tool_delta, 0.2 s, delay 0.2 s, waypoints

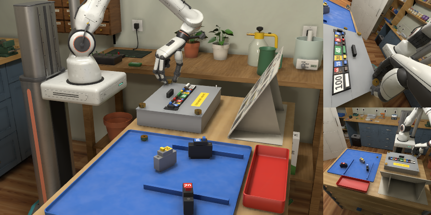R 29 503 1663, 0 100 -1, -90 0 -43, 29, tips 22 41 176, 33 91 178, 9 91 178, -14 56 87, -30 56 78. Base. Camera 599, -1 36 93, 100 2 0

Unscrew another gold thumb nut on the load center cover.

R499500501499499590499t499502501i500497500m500498500r500501506l500500506 B500500500
